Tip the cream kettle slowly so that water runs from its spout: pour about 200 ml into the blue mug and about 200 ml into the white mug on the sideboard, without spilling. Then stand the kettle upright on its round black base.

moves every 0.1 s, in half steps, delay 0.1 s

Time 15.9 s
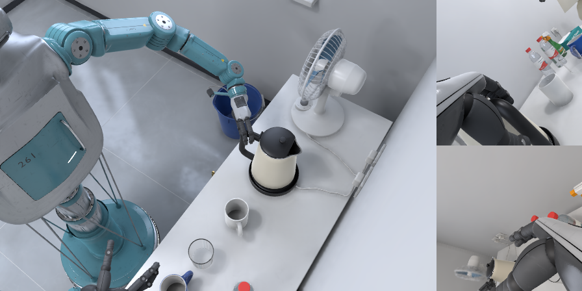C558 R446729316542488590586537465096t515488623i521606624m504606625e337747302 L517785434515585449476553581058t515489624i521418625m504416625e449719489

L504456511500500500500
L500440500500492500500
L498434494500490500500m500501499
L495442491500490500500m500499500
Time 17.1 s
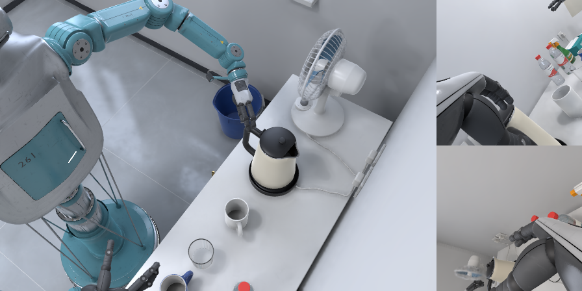C558 R446729316542488590586537465096t515488623i521606624m504606625e337747302 L517768436516584448472554579058t515490624i521417625m504417625e447705499

L481490518473480512500t501516500i500484500m500484500
L476490522471478513500t501516499i500488500m500485500
L476490522470476511500i500491498
L474490522470476511500t500504499i500496499
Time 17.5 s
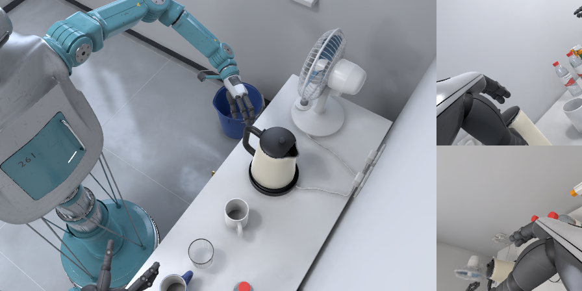C558 R446729316542488590586537465096t515488623i521606624m504606625e337747302 L513765439518575436457564563095t515508624i521398625m504398625e444701502

L474490522470476511500
L474492522473476512500
L474494522473476512500
L474496522470474511500
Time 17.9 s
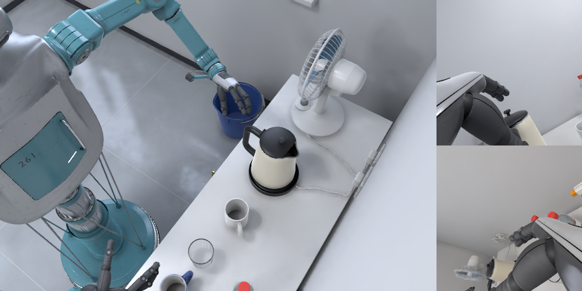C558 R446729316542488590586537465096t515488623i521606624m504606625e337747302 L507763444525562426442571540096t515512623i521394624m504394625e443696504

L476500522470474511500
L478506521472476510500
L477508519472478510500e476528511
L478512517471476513500e467536514
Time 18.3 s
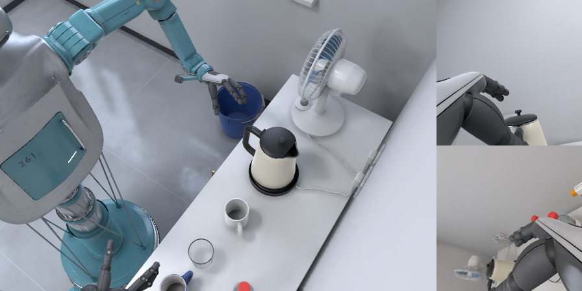C558 R446729316542488590586537465096t515488623i521606624m504606625e337747302 L503762448535548420431572513096t515512623i521394624m504394625e442697505

L481516513471476513500e462540514
L483520511470476511500e461546510
L486522509472476510500
L489526506472476510500
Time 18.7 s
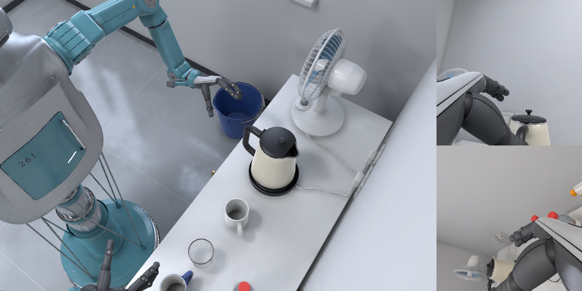C558 R446729316542488590586537465096t515488623i521606624m504606625e337747302 L499765451546534418425565485096t515512623i521394624m504394625e434705508

L492528503470476511500
L496530500470476511500
L499532498473476512500
L504532494473476512500
